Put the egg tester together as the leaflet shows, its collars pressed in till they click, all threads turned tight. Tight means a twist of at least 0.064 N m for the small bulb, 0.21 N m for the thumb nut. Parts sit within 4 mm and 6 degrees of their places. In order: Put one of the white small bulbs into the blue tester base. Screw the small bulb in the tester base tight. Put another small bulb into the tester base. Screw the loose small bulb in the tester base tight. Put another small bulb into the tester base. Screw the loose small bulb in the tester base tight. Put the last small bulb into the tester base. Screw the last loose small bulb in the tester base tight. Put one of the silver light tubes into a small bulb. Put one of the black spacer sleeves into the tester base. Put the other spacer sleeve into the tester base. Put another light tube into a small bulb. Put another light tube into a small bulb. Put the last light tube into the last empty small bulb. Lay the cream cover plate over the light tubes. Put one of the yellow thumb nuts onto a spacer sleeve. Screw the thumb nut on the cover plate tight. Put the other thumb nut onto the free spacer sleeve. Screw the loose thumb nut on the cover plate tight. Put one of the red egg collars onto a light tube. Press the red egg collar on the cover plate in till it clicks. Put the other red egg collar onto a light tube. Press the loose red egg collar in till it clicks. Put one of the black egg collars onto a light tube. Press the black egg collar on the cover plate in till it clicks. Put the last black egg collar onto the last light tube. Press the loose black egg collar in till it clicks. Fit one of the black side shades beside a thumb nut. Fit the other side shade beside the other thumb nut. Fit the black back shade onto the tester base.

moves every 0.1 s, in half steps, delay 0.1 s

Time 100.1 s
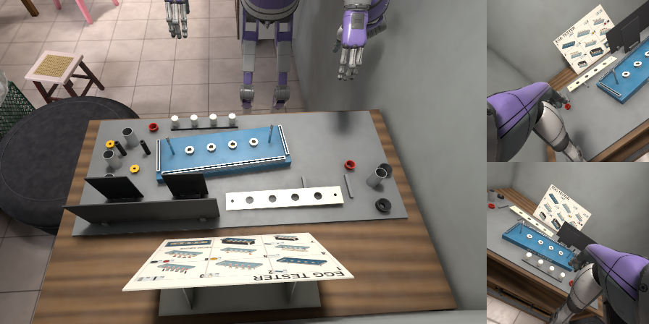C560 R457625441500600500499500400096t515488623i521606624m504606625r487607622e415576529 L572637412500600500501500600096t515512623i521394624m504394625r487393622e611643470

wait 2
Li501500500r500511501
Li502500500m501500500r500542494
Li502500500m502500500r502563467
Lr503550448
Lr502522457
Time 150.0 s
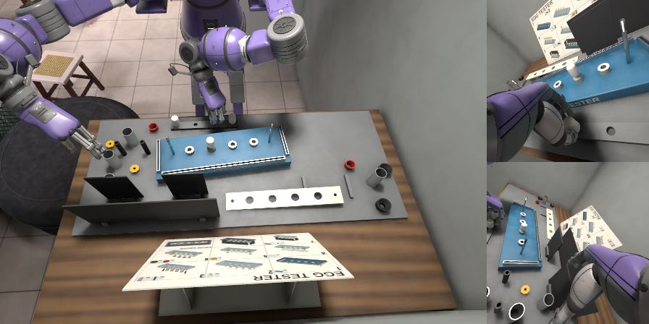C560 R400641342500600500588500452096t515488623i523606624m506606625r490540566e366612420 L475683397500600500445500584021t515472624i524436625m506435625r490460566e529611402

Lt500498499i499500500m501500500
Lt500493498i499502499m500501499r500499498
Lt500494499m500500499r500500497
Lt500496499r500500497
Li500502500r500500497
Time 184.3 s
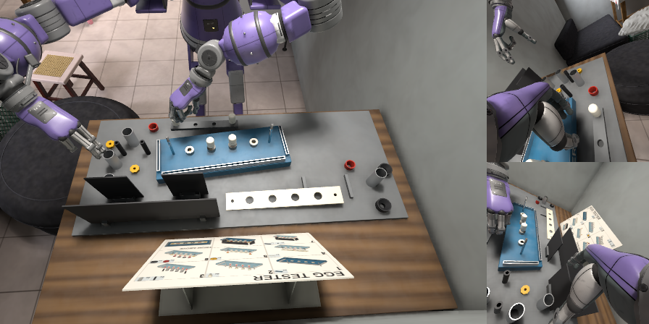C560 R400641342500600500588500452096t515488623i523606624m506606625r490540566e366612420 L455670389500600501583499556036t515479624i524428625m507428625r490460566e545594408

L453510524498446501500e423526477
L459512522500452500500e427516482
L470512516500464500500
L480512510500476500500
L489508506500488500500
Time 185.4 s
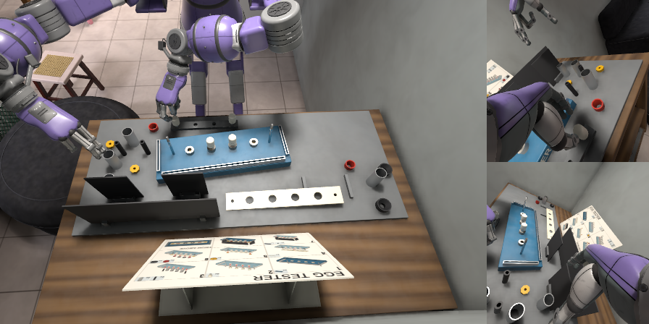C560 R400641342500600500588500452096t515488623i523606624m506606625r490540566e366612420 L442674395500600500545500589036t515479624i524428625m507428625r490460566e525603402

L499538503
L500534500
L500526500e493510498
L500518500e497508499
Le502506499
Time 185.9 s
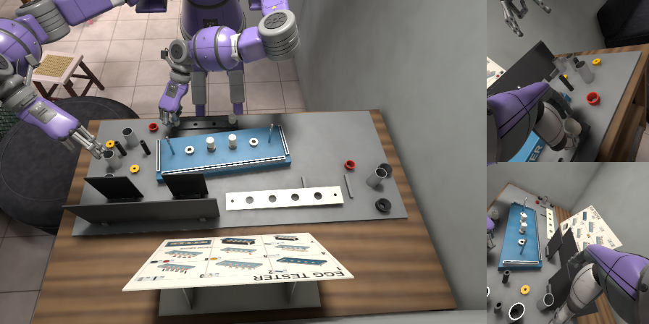C560 R400641342500600500588500452096t515488623i523606624m506606625r490540566e366612420 L442682396500600500545500589036t515479624i524428625m507428625r490460566e523608402

hold
Lt500499500m500501500
Lt500495500i500504500m500505500
hold
Lt500496500i500504500m500505500
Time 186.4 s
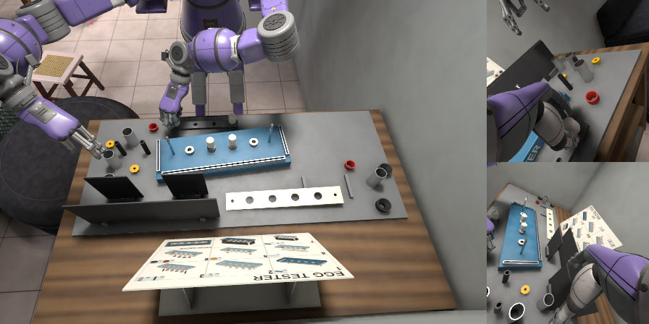C560 R400641342500600500588500452096t515488623i523606624m506606625r490540566e366612420 L442683396500600500545500589035t515479624i524428625m507428625r490460566e523609402

Lt500496500i500504500m500505500
Li500504500m500505500
Lt500497500i500504500m500505500
Lt500496500i500504500m500505500
Lt500501500i500504500m500499500
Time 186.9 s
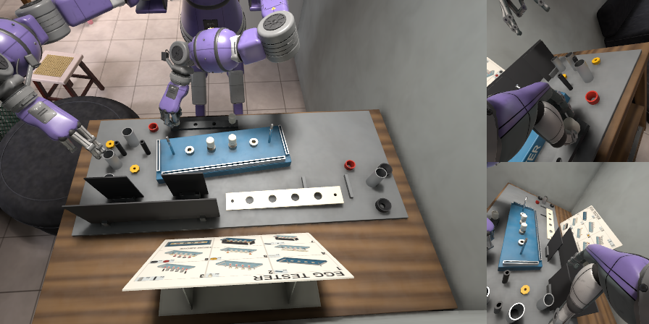C560 R400641342500600500588500452096t515488623i523606624m506606625r490540566e366612420 L442683396500600500545500589021t515472624i524435625m507437625r490460566e523609402

Li500504500
Li500505500
Lt501494499i499501500m500504499
Lt501492499r500499498
Lr500500497
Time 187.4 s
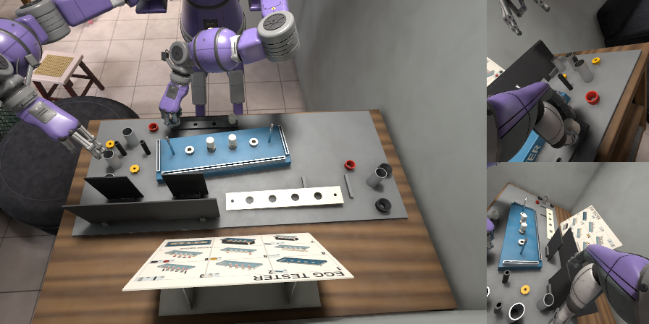C560 R400641342500600500588500452096t515488623i523606624m506606625r490540566e366612420 L442683395500600500545500589020t515473624i524440626m507437625r490460566e523609402

Lt500495499i500502499r500500497
Lr500500497
Lr500499498
hold
L500496500
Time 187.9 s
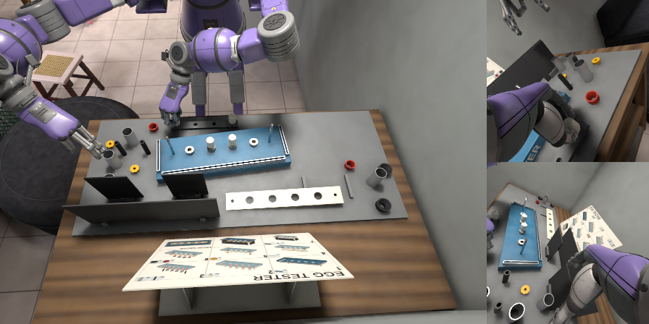C560 R400641342500600500588500452096t515488623i523606624m506606625r490540566e366612420 L442683396500600500545500589019t515472624i524438625m507437626r490459561e523609402

L500490500
L500482500
L500474500
L502464499e507470502
L507454497e512464504
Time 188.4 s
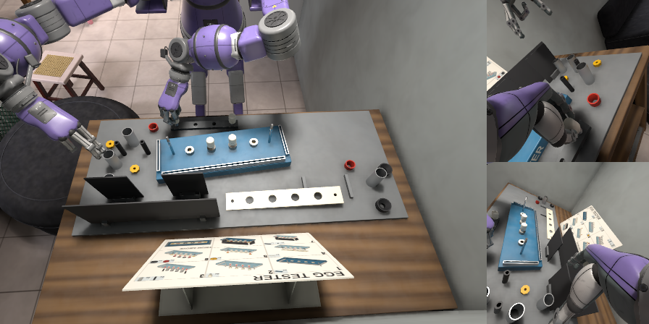C560 R400641342500600500588500452096t515488623i523606624m506606625r490540566e366612420 L442680396500600500545500589019t515472624i524438625m507437626r490459561e524607402

L530452489e537462508
L563462479e573468513
L587466470e594470523
L600464465
L603466466
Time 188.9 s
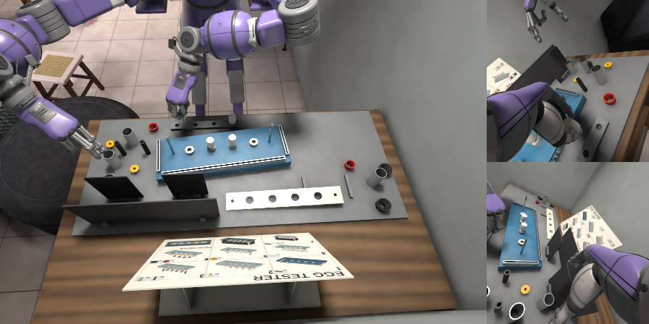C560 R400641342500600500588500452096t515488623i523606624m506606625r490540566e366612420 L454669391500600500545500589019t515472624i524438625m507437626r490459561e537598405

L599470467t500495499m499504499r500500499
L598468465e591478556
L600466465e585476562
L602464464t500494498
L602466464
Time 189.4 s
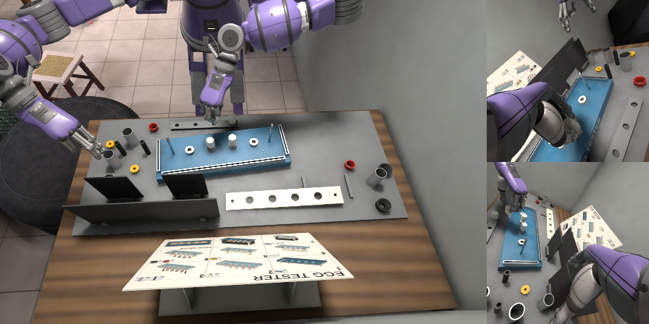C560 R400641342500600500588500452096t515488623i523606624m506606625r490540566e366612420 L481660382499600500545500589018t515472624i524439625m506438626r490459560e564592419

L600470465t500494499r500499499
L594474467
L579492472e538506545
L555520482499498498500
L530546489
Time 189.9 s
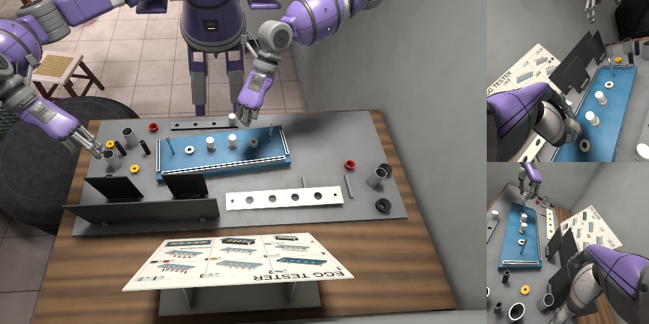C560 R400641342500600500588500452096t515488623i523606624m506606625r490540566e366612420 L506653373499600500545500589018t515472624i524439625m506438626r490458559e581593435

L512560493t500495499
L504558499t499496499
L500548500
L498530501r500501501
Lt500495499
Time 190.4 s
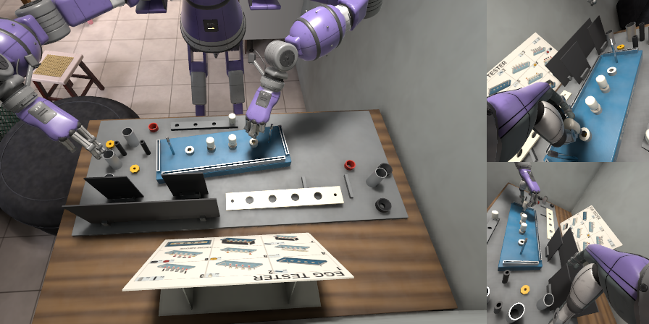C560 R400641342500600500588500452096t515488623i523606624m506606625r490540566e366612420 L510665372500600500544500590019t515472625i524439625m506438626r490458559e582600434

hold
hold
L500506500
L500514500
L499514498
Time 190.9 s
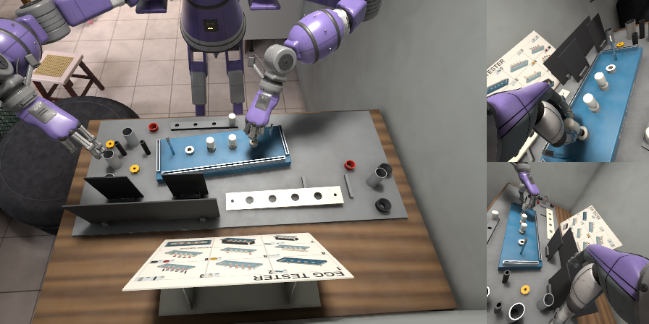C560 R400641342500600500588500452096t515488623i523606624m506606625r490540566e366612420 L510669372500600500544500590019t515472625i524439625m506438626r490459560e582601434

L499510498e496500495
L500508500e499494498
L501506502e500496500
L500504500e500502500
L500504500
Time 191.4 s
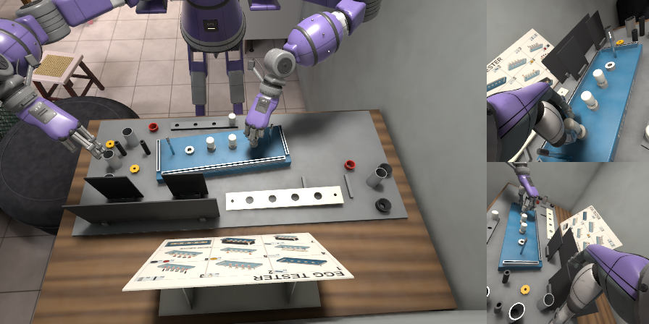C560 R400641342500600500588500452096t515488623i523606624m506606625r490540566e366612420 L510671372500600500544500590019t515472625i524439625m506438626r490459560e581601433

hold
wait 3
L503504501t500494499i499503499m500504498
L503508501500506500500t500493499i499504499m500505498r500499499
L501508504502528499500t500492498m500506498r500499498e501488502
Re500498500 L503508503502550499500t500491498i499505499m500506498r500499497e499480503
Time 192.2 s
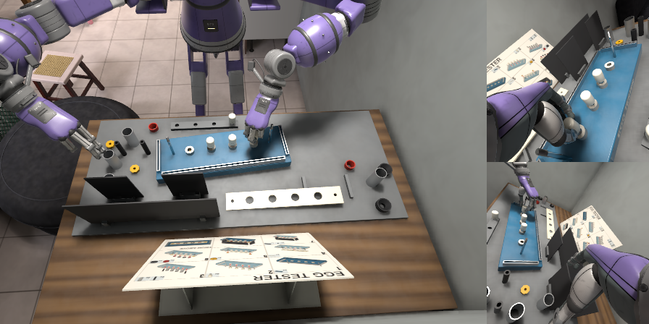C560 R400641342500600500588500452096t515488623i523606624m506606625r490540566e366612420 L510672372500600499545501589018t515471624i524438625m506438625r490459560e582602433

Re500502500 L503506501502562499500t500490497i499506498m500507497e498488501
L503506501500566500500r500499498e502516499
L502506499500566500500e502546495
L502504499503568501500e498562488
L503504501503574501500e489566481
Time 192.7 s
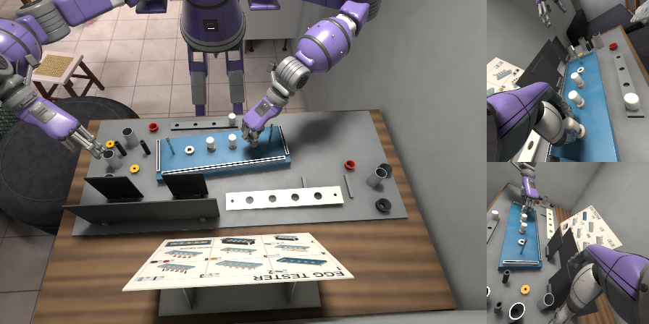C560 R400641342500600500588500452096t515488623i523606624m506606625r490540566e366612420 L510672372501600499581500558017t515471624i524439625m506438625r490457557e582603433

L503504501500592500500
L502504499500604500500
L500504500500612500500
L500504500500614500500e420512429
L500504500502614499500
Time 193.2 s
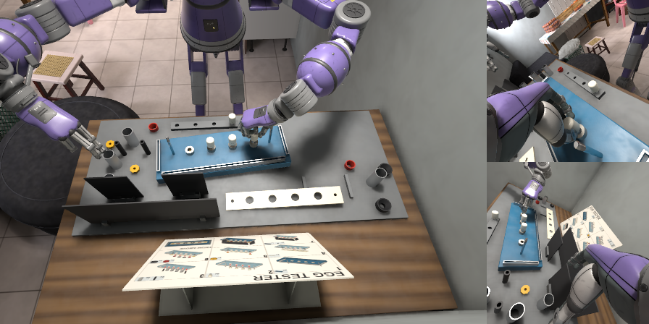C560 R400641342500600500588500452096t515488623i523606624m506606625r490540566e366612420 L510672372500600499596500472017t515471624i524439625m506438625r490457556e572615422

L500502500502602499500t500494499i499503499m500504499e414492440
L500502500502570499500t500499500i500501500m500501500
L500502500499524498500t500501500i500499500m500499500
L500504500499462498500i500498500m500498500
L500502500500416500500t500501500i500497500m500497500e566498539
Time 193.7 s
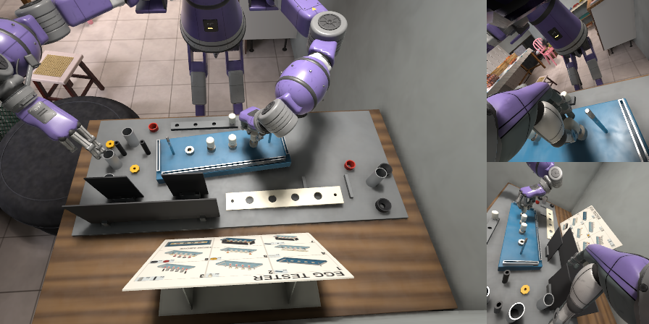C560 R400641342500600500588500452096t515488623i523606624m506606625r490540566e366612420 L510672372500600500555500416019t515473625i524438625m506438625r490457556e556615411

L502500499500398500500t500502500i500497500m500497500
L500498500500396500500t500504500i500496500m500496500
L500498500501396502500t500502500i500496500r500500501e571486563
L500498500499396503500m500497500r500502503
L500498500499404503500i500498500r500502506
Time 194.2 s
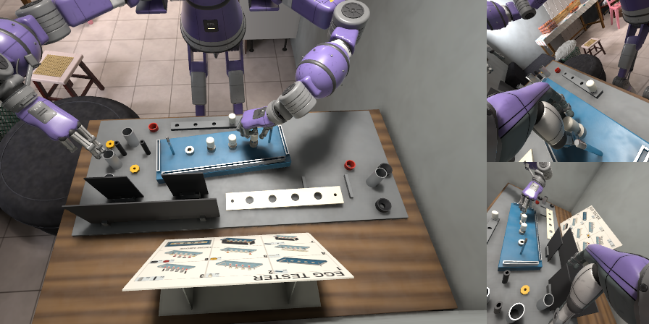C560 R400641342500600500588500452096t515488623i523606624m506606625r490540566e366612420 L510673372501600500599499487028t515476624i524433625m506433625r490457556e574613424

L501498502499414503500r500502506e532462541
L500498500498422501500r500501505
L498498501498428501500r500501504
L497502503501430502500e509498512
L499500503501426502500e507530508
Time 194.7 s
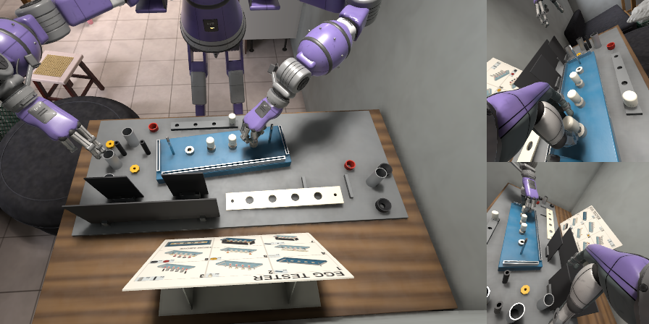C560 R400641342500600500588500452096t515488623i523606624m506606625r490540566e366612420 L510673372501600500579499561030t515476624i524431625m506431625r490460565e582605434

L500500500500418500500e502554499
L500496496498414501500
L501502497498404501500
L499498498499398498500
L499500498499396498500
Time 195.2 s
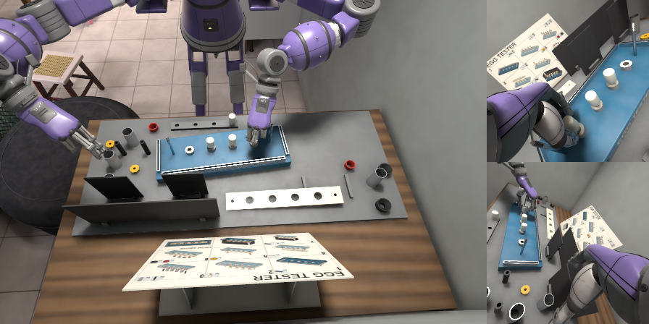C560 R400641342500600500588500452096t515488623i523606624m506606625r490540566e366612420 L510673372500600501523499597030t515476624i524431625m506431625r490460566e581613431

L499500498499404498500t500495500i500504500m500504500e435508435
L500498500499432498500
L501498502501462497500t500495500i500505500m500505500
L501498502502482499500t500495500i500505500m500505500
L500500500t500500499i500505500m500505500
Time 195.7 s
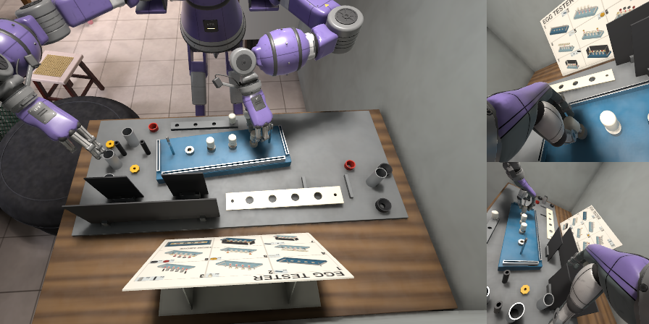C560 R400641342500600500588500452096t515488623i523606624m506606625r490540566e366612420 L510672372499600499447500585021t515471625i524435625m506435625r490460566e568616419

Lt500499500i500501500m501500500
Lt501494498i499502499m500501499
L498502501500516500500t501488497i499503498m500503498r500500498
L500502500500556500500t501486496i499506498m500505498r500500497
L500500500500588500500t501488497m500505498r500500497e561486556
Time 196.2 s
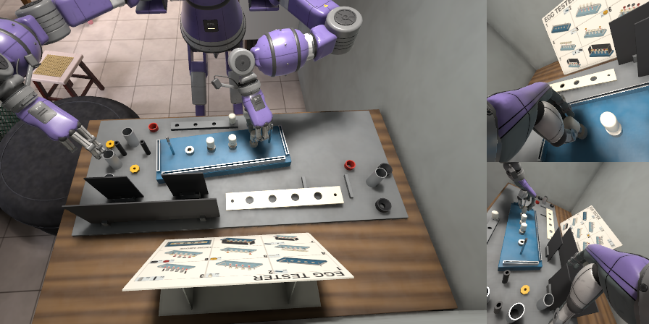C560 R400641342500600500588500452096t515488623i523606624m506606625r490540566e366612420 L510672372500600500449500586018t515470624i524436625m506437625r490460565e568616419

L500500500500602500500r500500497
L500500500500602500500r500500497
L500500500500598500500r500500497e540486549
L501500502501594502500e523476532
L501500502501586502500r500499497
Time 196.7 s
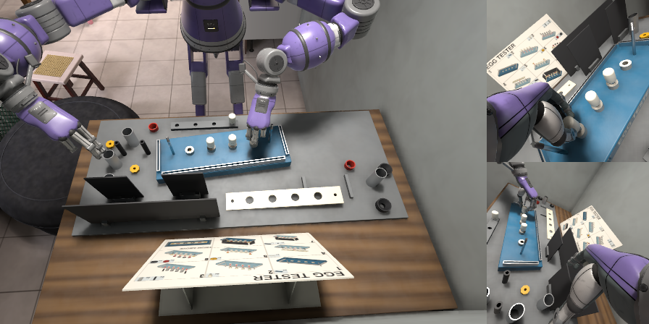C560 R400641342500600500588500452096t515488623i523606624m506606625r490540566e366612420 L510672372501600501533499594017t515469624i524437625m506437625r490460560e582613433

L500500500501580502500
L500500500501576502500
L498500501498578501500t502490497m500506498r500499499
L498498501498580501500e483538478
L498500501500588500500
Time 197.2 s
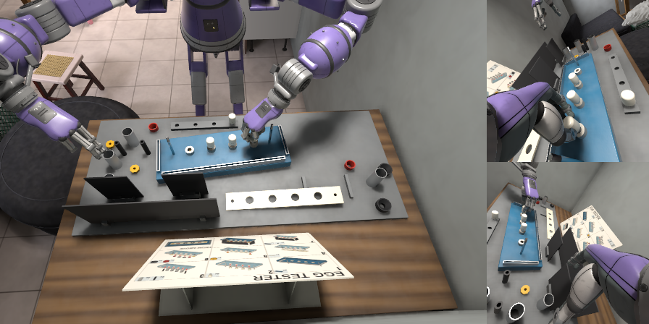C560 R400641342500600500588500452096t515488623i523606624m506606625r490540566e366612420 L510672372501600500588500547017t515469624i524437625m506437625r490459557e583612434

L499500503502598499500t502489497r500499499
L499498503500604500500
L499498503500604500500e431506436
L499500503500606500500
L499498503499606498500i499505499m500504499e417488439
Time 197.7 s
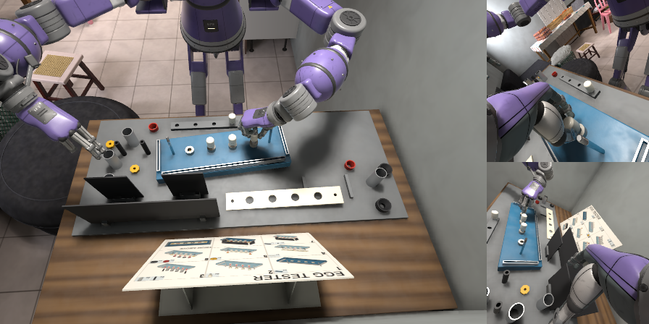C560 R400641342500600500588500452096t515488623i523606624m506606625r490540566e366612420 L510672372500600500592500461018t515470624i524437625m506437625r490457556e570619421

L499498503501584497500t501495499i500502499m500502499
L501498502501554497500t500499500i500499500m500499500
L501498502499498498500t499500500i500498500m500498500
L503500501499438496500t499500499i500497500m500497500e549496529
L503502501499406498500t499501499i500497500m500497500
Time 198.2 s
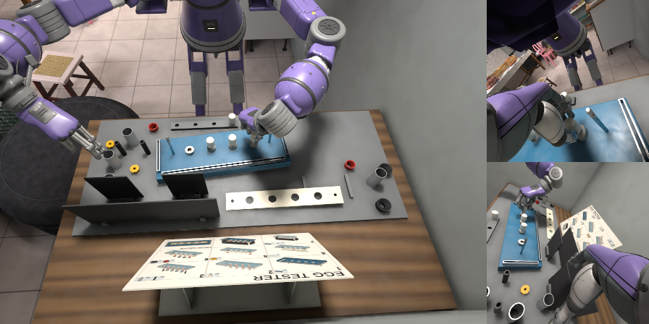C560 R400641342500600500588500452096t515488623i523606624m506606625r490540566e366612420 L510672372499600500557501418021t516473625i524437625m506437625r490457556e557618412

L502500499500396500500t500502499i500496500m500496500e579496558
L502500499500392500500t501503500
L502500499500394500500m500497500r500501502
L501502502498396501500i500499500r500501505e559482561
L500500500498404501500r500502506
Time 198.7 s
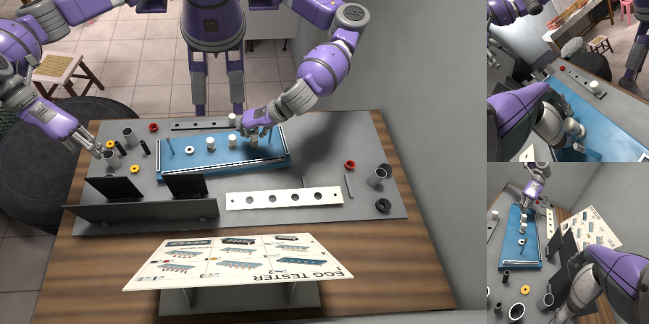C560 R400641342500600500588500452096t515488623i523606624m506606625r490540566e366612420 L510672372501600501600499496029t515476624i524432625m506432625r490458556e576617426

L500498500498410501500i500499500r500502506
L500498500498416501500r500501505
L499500503498420501500
L499500503498418501500e505514509
L500498500498414501500r500500501
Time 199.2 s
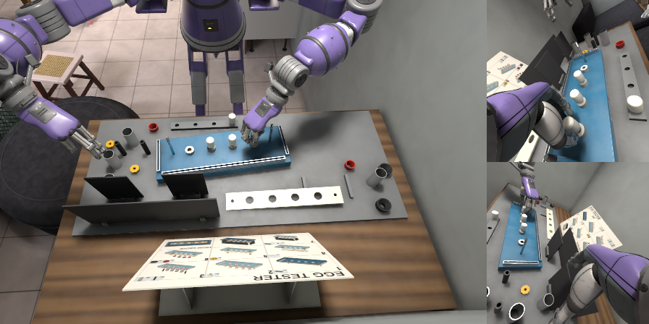C560 R400641342500600500588500452096t515488623i523606624m506606625r490540566e366612420 L510672372501600501577499564030t515476624i524431625m506431625r490460565e584612435

L499500498499408503500
L499498498498400501500
L499500498500396500500
L499500498500394500500e436514432
L498502501501406497500t500495500i500504500m500504500
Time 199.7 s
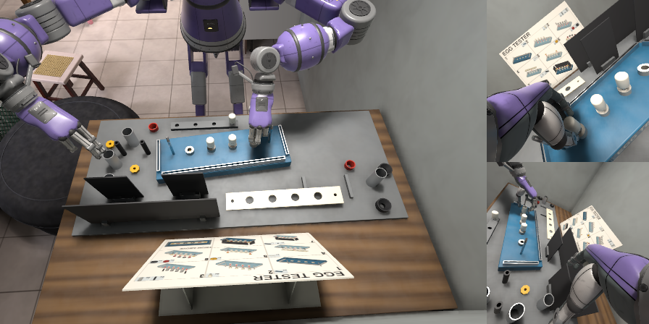C560 R400641342500600500588500452096t515488623i523606624m506606625r490540566e366612420 L510672372499600500494500600030t515476624i524431625m506431625r490460566e578617429

L498500501501436497500
L499502503501464497500i500504500m500504500
L503502501501486497500t500496500i500504500m500504500
L500502500i500504500m500504500
Lt499501500i500499500m500504500
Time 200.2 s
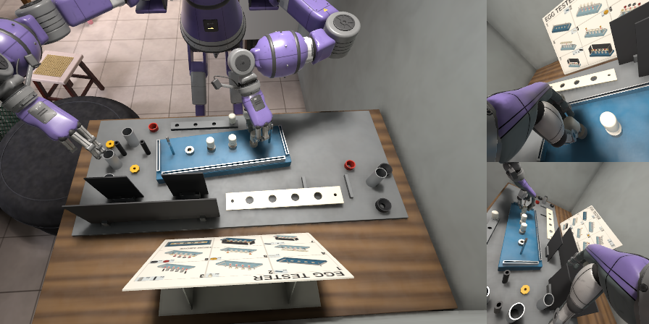C560 R400641342500600500588500452096t515488623i523606624m506606625r490540566e366612420 L510672372500600500446500584021t515472624i524435625m506435625r490460566e568620419

L500502500500500500500t500498500i499501500m500501500
Lt500493498i499503499m500502499r500500499
L501502502500518500500t501494498m500501499r500500497e514490510
L500500500500560500500t501494498m500502499
L500500500500592500500t501493498i500503499r500500497
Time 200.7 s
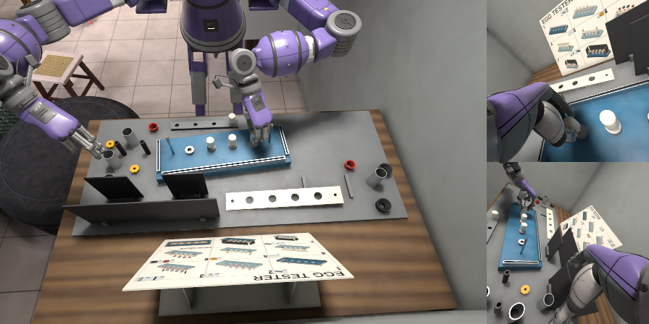C560 R400641342500600500588500452096t515488623i523606624m506606625r490540566e366612420 L510673372500600500455500589019t515470624i524436625m506437625r490460564e568619419

L501500502500602500500t501492498i500504499m500503499r500500497e563486566
L500500500500602500500t500491498m500504499
L498500501501600502500t500491498i499505499m500505498r500500497e536480546
L499500503501596502500t500490498i499506499
L501500502501588502500t501490498r500499497e513482517
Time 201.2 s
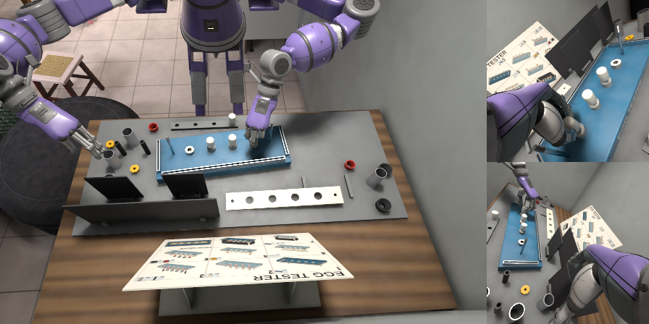C560 R400641342500600500588500452096t515488623i523606624m506606625r490540566e366612420 L510673372501600500543499590018t515469624i524436625m506437625r490460560e583615434

L500500500501582502500
L500500500501580502500
L498500501501584502500t502491497r500499499
L498500501500588500500
L498500501500594500500
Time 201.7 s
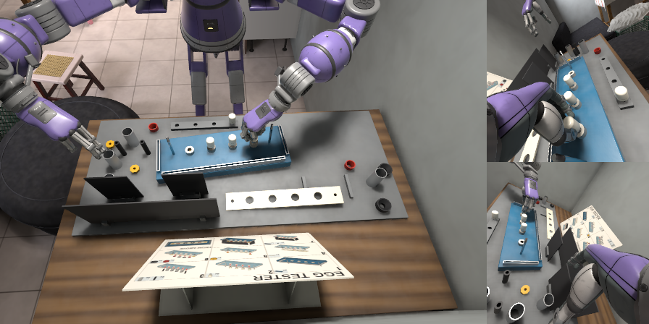C560 R400641342500600500588500452096t515488623i523606624m506606625r490540566e366612420 L510673372500600500594500534018t515470624i524437626m506437625r490458557e582614433

L499498503500602500500i499505498r500499499
L499498503500604500500
L499498503500606500500e427504436
L499498503500602500500
L501498502499598498500t502492498i499503499m500503499
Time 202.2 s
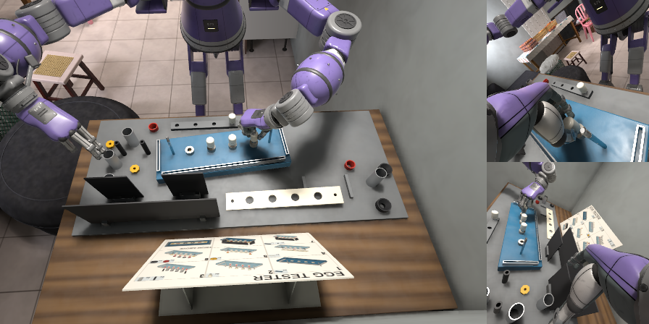C560 R400641342500600500588500452096t515488623i523606624m506606625r490540566e366612420 L510673372500600500589500454018t515470624i524437625m506437625r490457556e568619419

L501498502499574498500t500497500i500501500m500501500
Lt499500500i500499500m500499500
L500498500499472498500t499500500i500498500m500498500e518494508
L502500499499422498500t500501499i500497500m500497500
L503500501499400498500t500501499i500497500m500497500e580498553
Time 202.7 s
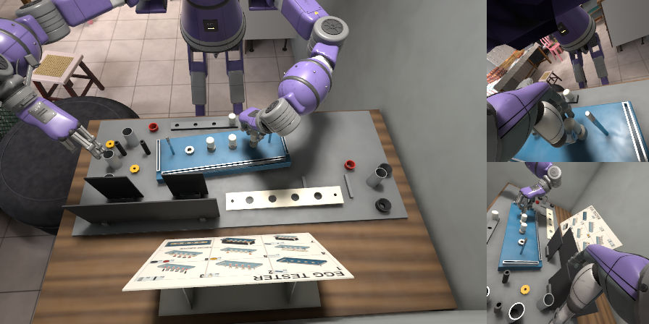C560 R400641342500600500588500452096t515488623i523606624m506606625r490540566e366612420 L510673372499600500567500426022t515473625i524436625m506436625r490457556e558619412

L503500501499394498500t500502499i500496500m500496500
L500500500500396500500t500502500r500501502
L500500500501396502500m500497500r500501505e568482567
L502500499499400503500i500499500r500503506
L502498499498404501500r500502506
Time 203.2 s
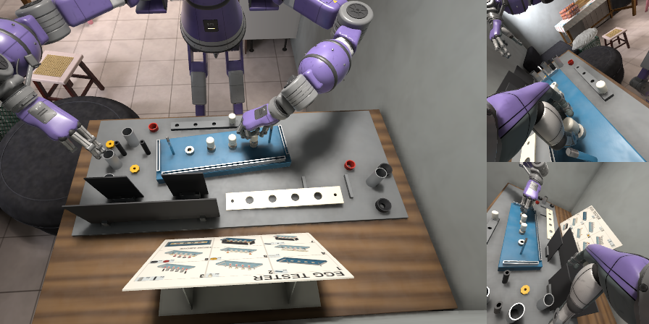C560 R400641342500600500588500452096t515488623i523606624m506606625r490540566e366612420 L510673372501600501599499512029t515475624i524432625m506431625r490458559e577617427

L500498500498412501500r500501505
L498498501498418501500
L498500501498422501500
L498500501498420501500i500499500r500500501
L498500501498416501500
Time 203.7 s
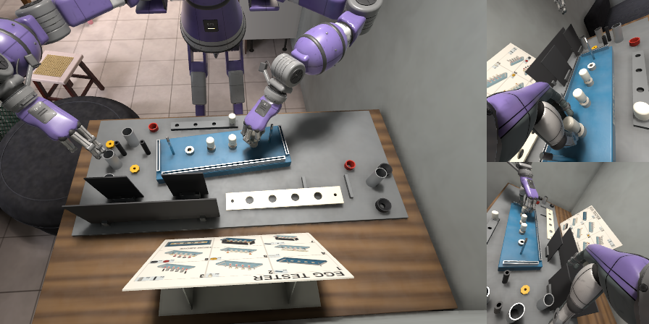C560 R400641342500600500588500452096t515488623i523606624m506606625r490540566e366612420 L510673372501600501567499574029t515475624i524431625m506431625r490460565e584613436

L497498499498408501500
L499498498500398500500
L499500498500396500500
L500500500500396500500e434512433
L500500500499418498500t500496500i500504500m500504500
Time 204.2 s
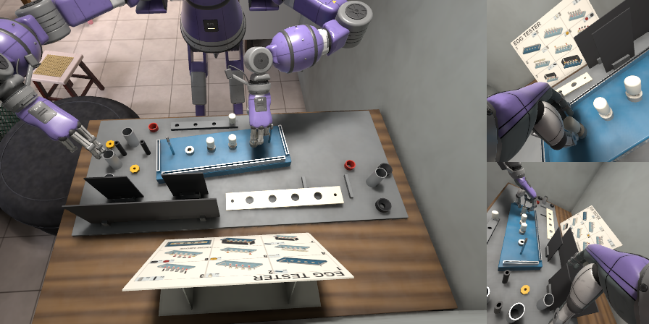C560 R400641342500600500588500452096t515488623i523606624m506606625r490540566e366612420 L510673372499600501487499599030t515475624i524431625m506431625r490460566e577617427

L500502500499444498500
L500504500501470497500m500504500
L501502502t500497500i500504500m500504500
Lm500504500
Lt500502500i500504500m500504500
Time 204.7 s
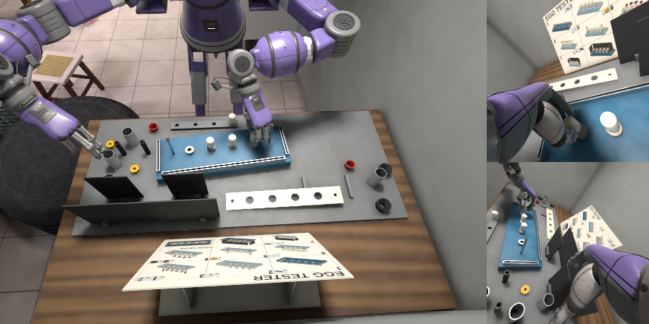C560 R400641342500600500588500452096t515488623i523606624m506606625r490540566e366612420 L510673372500600500445500583021t515472624i524435625m506436625r490460566e567619418

L500500500500502500500t500499500i499500500m500501500
L498502501500530500500t501494499i499502499m500502499r500499499
L498502501500572500500t501489498i499504499m500504498r500500497e553486544
L501500502501598502500t500492498i500504499m500504498
L501500502501602502500r500500497
L500500500500604500500t500493498r500500497e550482558
